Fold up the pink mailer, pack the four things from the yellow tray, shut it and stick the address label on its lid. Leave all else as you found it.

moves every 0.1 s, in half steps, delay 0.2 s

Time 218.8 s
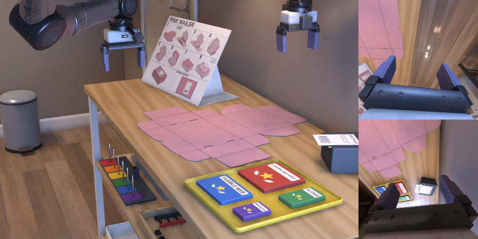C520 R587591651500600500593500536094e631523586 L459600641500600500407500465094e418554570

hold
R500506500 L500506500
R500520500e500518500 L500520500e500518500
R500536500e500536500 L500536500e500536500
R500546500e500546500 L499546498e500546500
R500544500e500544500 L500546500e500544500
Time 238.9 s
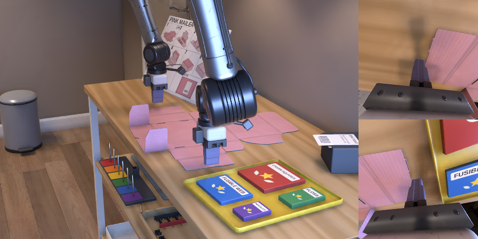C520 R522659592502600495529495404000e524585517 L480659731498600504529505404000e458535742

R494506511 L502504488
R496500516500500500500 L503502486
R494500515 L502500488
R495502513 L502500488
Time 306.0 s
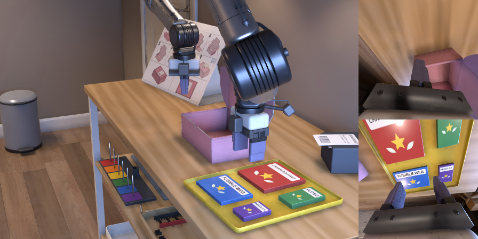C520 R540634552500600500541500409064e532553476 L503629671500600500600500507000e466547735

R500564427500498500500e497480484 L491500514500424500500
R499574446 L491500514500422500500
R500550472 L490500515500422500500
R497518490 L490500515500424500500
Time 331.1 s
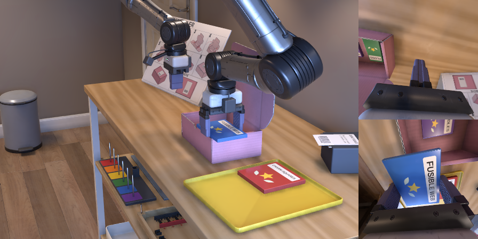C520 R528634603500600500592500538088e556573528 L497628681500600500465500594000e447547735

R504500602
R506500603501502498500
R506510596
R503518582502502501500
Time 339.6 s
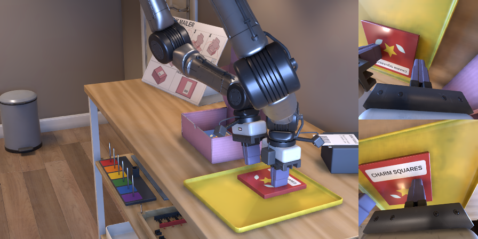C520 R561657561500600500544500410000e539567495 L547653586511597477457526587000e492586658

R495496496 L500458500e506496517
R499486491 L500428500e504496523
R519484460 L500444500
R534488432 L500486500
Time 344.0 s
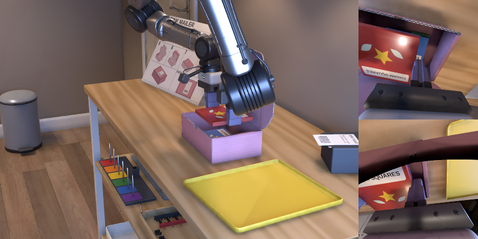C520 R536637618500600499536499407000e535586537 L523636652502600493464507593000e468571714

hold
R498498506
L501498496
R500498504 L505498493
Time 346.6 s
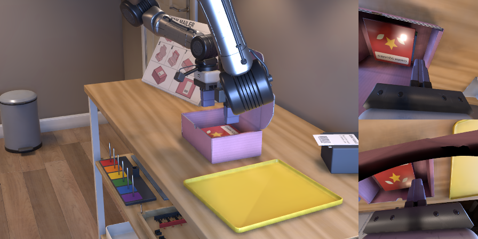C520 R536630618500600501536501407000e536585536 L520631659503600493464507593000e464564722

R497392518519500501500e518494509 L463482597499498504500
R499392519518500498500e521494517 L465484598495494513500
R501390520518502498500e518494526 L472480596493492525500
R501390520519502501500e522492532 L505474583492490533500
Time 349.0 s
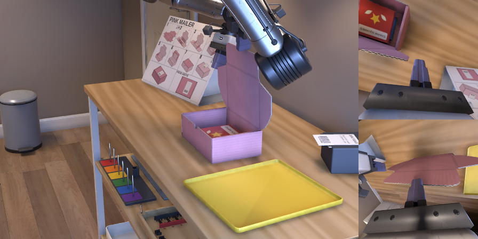C520 R544587637502594533535531411000e555575547 L530615689465591479450501587000e475550732

R444542479
R459548484498500499500e476514478 L498500499
R474554490495498507500
R479552492494496511500
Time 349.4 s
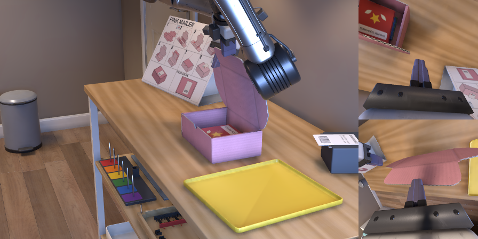C520 R532591633511592537534532412000e548579542 L530615689465591479450501587000e475551732

R483550494494496511500
R491550496496496511500
R500550500496496511500
R506550502494496511500
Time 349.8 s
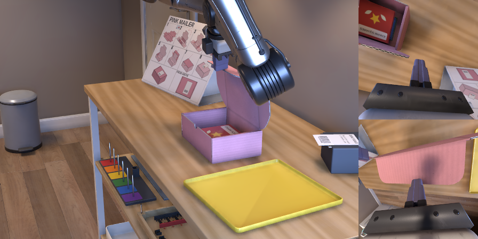C520 R528602631504594534534531411000e545581539 L530615689465591479450501587000e475550732

R515546506495498507500
R522542509499498504500
R530534511e514494503
R530524511
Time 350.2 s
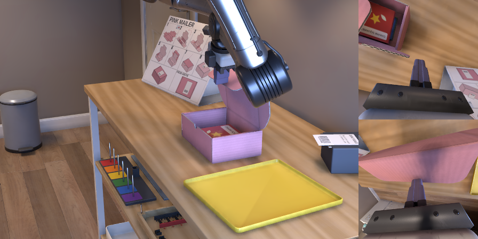C520 R531613632497595532535531411000e545581538 L530615689465591479450501587000e475550732

R504498501
R474472490
R464456487501502496500
R474448490503504493500
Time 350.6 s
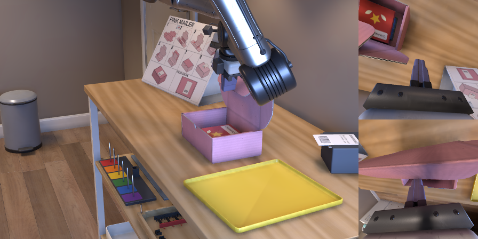C520 R533614633497595532535531411000e546580538 L530615689465591479450501587000e475551732

R487442495504504489500
R500440494504504489500
R518448464505502493500e521486474
R533462431e528474432
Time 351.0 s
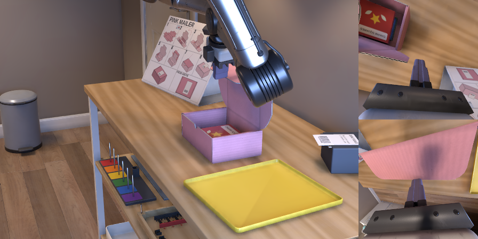C520 R529602631504594534534530411000e546581539 L530615689465591479450501587000e475551732

R544482412e527466406
R550496412497500501500e523460400
R554508414489502511500e522454408
R556514414480502520500
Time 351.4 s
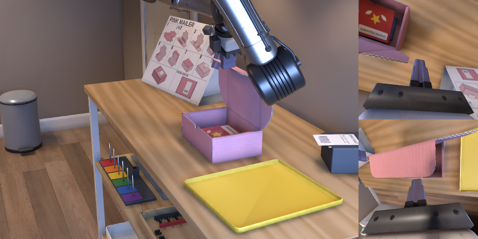C520 R536596617506593535534531411000e551574521 L530615689465591479450501587000e475551732

R555518416476502525500
R556520419474504529500
R561528429472504528500
R567538446472504528500
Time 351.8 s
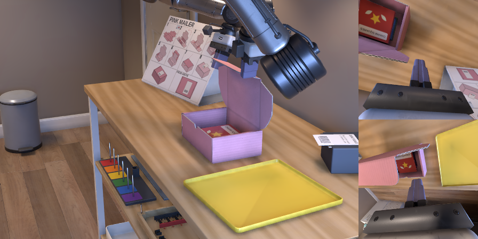C520 R548599598492597521529523407000e556564506 L530615689465591479450501587000e475551732

R567552481472504528500
R560560512475502527500
R535554548478502524500
R510540564480502518500
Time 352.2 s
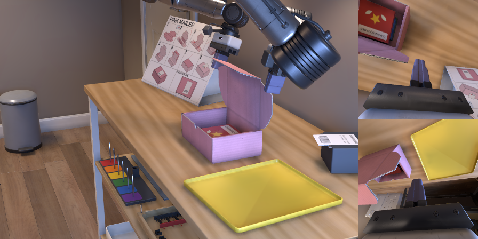C520 R563610591469595500523508403000e561562511 L530615689465591479450501587000e475551732

R497522546
R498506516497500503500
R501500498
hold
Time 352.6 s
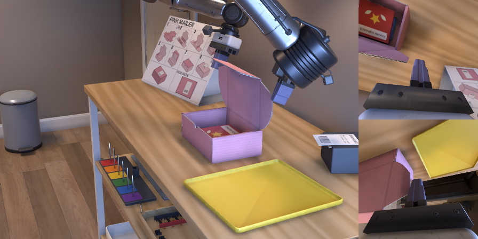C520 R564615600460591492521501402000e563566524 L530615690465591479450501587000e475551732

R499500504 L500500500
R500500511 L506500489
R500500517 L512500479
R499500519 L512500481
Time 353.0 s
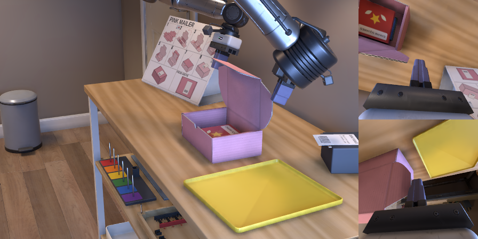C520 R564615600460591492521501402000e563566525 L530615689465591479450501587000e475551732

R497500514 L506500485
hold
hold
hold
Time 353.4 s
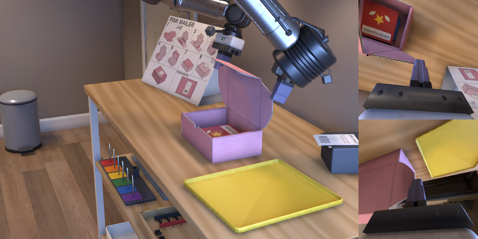C520 R565615603460591492521500402000e564566527 L532615686465591479450500587000e477552731

R483502500510500495500 L487502489495498492500
R466504494519502490500 L472504483493496480500
R450510490528504487500 L456510475487496472500
R443514491534502489500 L454512470482498468500
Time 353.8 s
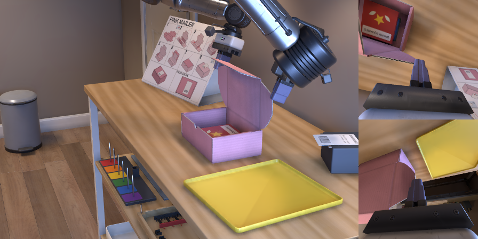C520 R563615602463593495522504402000e561567523 L530615685469592478450504586000e472551732

R447512499532502499500 L462512464476498478500e444486513
R455510511529502513500 L474508462471498491500
R466504523526502523500 L491504460468498499500
R465502530522500526500e487510501 L495502456467500502500
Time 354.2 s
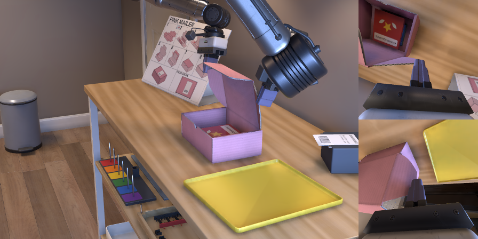C520 R553617600466593516521524405000e554569512 L522617680486592465450524583000e461549735

R465500536516498521500 L499500451473502505500
R471500538510498514500 L506498451481502506500
R481500527505500508500 L505500470490502503500
L502500488496500500500
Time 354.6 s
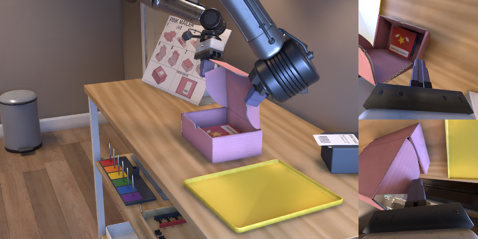C520 R545617608451582528516540410000e551571515 L521617669482582446450540577000e461552732

R499500502
hold
R499500504499500502500 L501500496501500503500
R497496514490496509500 L505496487501504513500
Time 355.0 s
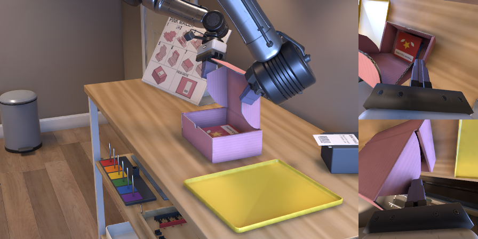C520 R544617609450581529515541410000e551572516 L521617668482581444450542576000e462553732

R493492523478492517500 L511492476503508527500
R497494520475490521500 L513496483505508532500
R497502507479490516500 L503504493507510526500
R481516495490494498500 L482516491509506505500
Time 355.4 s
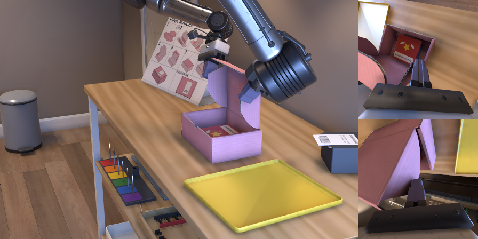C520 R543616612442579519515533407000e555573525 L523616665470579446448534578000e470556729

R459528489500498483500 L462528481511504487500
R446538484505498474500 L450536475512502479500
R448542485505496474500 L452542475513502477500
R454546485505498474500 L457546479513502477500
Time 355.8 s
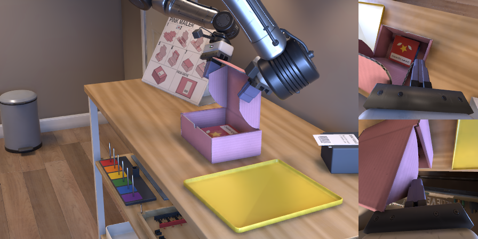C520 R541617611447583516519530407000e552573522 L520617664472583452451530582000e466556729

R458548486505498474500 L460548481513502477500
R462548488505498474500 L464548482513502477500
R469546492505498474500 L471546485513502477500
R474546495506498472500 L477546487514502475500
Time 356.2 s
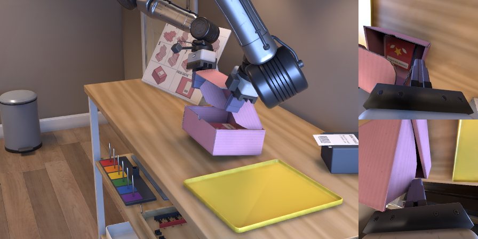C520 R532625608466591523526533409000e545576515 L512625661491591460458533584000e456556729

R476548495509498471500 L479548488512500475500
R481550495509498471500 L483550489513500473500
R485548494508500473500 L486548492512502475500
R491530496506500483500 L493530495508502484500
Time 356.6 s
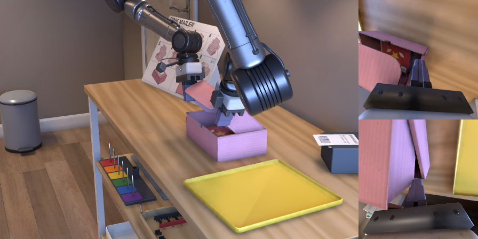C520 R527635606486594530533533412000e537578512 L507635659509594468464533587000e448559725

R498510493 L496510500
R514496469 L491496529
R526488442498494499540 L483492551497500501500
R533476440493470495540e551454455 L488494538485500499500
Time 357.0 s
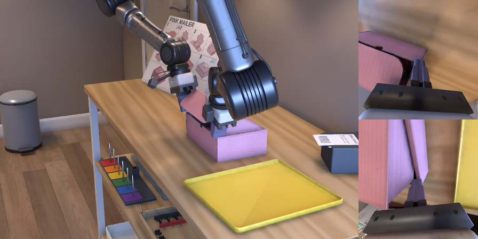C520 R526640605495594534537533413000e534578508 L505640658519594472468533589000e444559725

R537464452491446490540e574450475 L504498512474502496500
R543458461490434488540e578448487 L515500501468502494500
R539456464490430488540e572448491 L513500501468502494500
R534450472490432488540e565452499 L511500500468502494500
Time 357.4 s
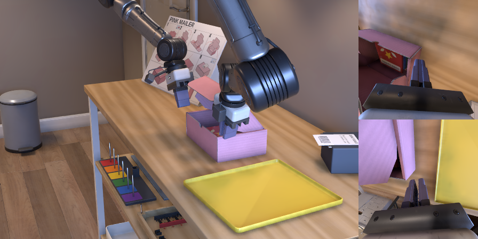C520 R533634593492596528560527425015e546567501 L504639665520589460469545584000e445553730

R530446483490434488540 L513500499470500495500e538482519
R523442500490432488538 L515506489480500497500
R517438513490432488500 L513512477
R509438521488432487500 L507516477
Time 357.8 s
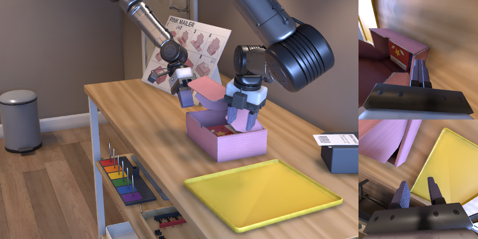C520 R540623588491598516591515462051e559558503 L507639664523578441472563572000e451550733

R507438526489432485500 L502514490
R508438531490430486500 L499514502
R506442528490434488500 L500512500
R504462517492458493500 L501508498
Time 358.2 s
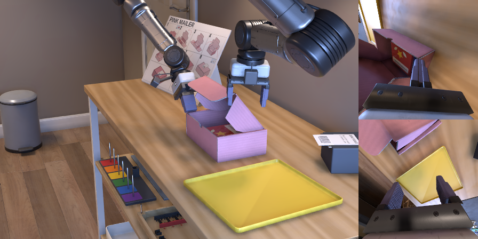C520 R543609592496600504599503512076e570554515 L508642661523576440473564571000e453553731

hold
R500500500500498500500
hold
R499500504
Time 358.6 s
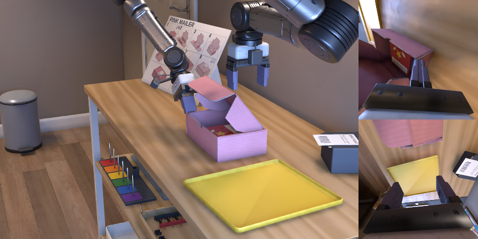C520 R543603596500600500593500537076e574552520 L508642661523576439473565571000e453553731

R482506530
R464514561e499532577
R454518581
R457518584
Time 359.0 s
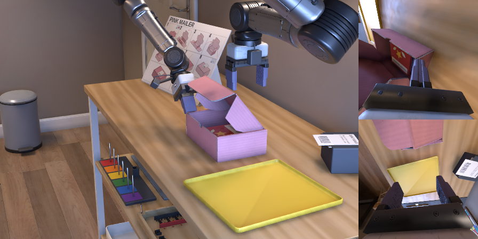C520 R540604602500600500593500537076e574556528 L508642661523576439473565571000e453553731

R457514584
R460510588
R465508587
R466510583
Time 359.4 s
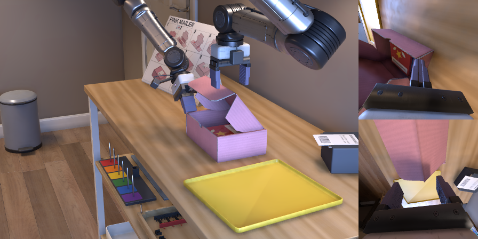C520 R531607621500600500593500536076e570563549 L508642661523576439473565571000e453553731

R475534565
R483564540
R484580513
R480580497
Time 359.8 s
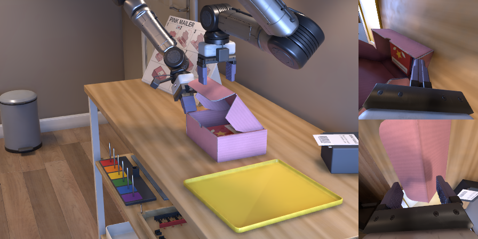C520 R525615635500600500593500536076e563567563 L508643661523576439473565571000e453553731

R491556495501500496500
R507532498503500493500
R519524505504500489500
R523528507506500485500
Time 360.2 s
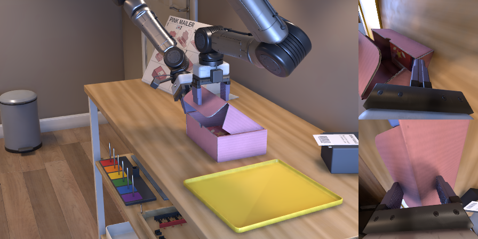C520 R523626635502600500593498536076e559571563 L508642661523576439473565571000e453553731

R519530505506500483500
R516532504506500485500
R508528501504500489500e496500505
R504524500504500491500
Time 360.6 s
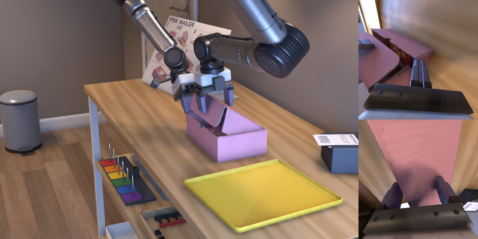C520 R527633637513599505592486536076e558572563 L508643661523576439473565571000e453553731

R501520498
R497518497501500498500
hold
hold
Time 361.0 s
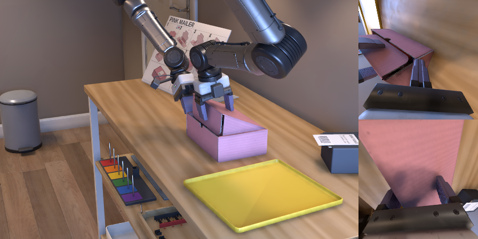C520 R527636637518598507591481536076e557572564 L508643661524576440473565571000e453553731

hold
R496498494498500506500
R485490490496500511500
R458474482490500520500
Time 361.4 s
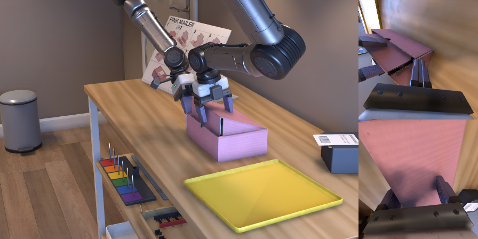C520 R526637637518598507591481536077e557572564 L508643661524576440473565571000e453553731

R439466475488500525500
R448488480491500522500
R471520487494500515500
R481542493
